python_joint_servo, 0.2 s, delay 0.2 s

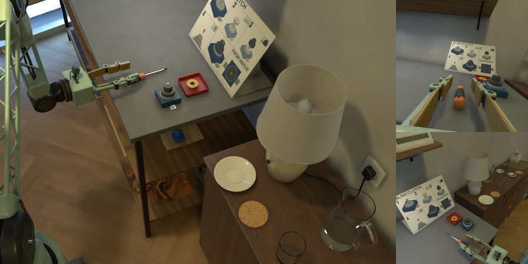R joints -76 65 112 -112 84 -3, 532 700 62, 99 13 -9, 13 -99 0, 62. Torso joints 147. Camera 251 -539 1266, 27 56 -78, 92 -39 4
arm.servo_j([-1.320, 1.133, 1.954, -1.947, 1.463, -0.048])
arm.gripper.move(0.062)
torso.move(0.147)

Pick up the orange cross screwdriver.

arm.servo_j([-1.319, 1.140, 1.953, -1.951, 1.464, -0.043])
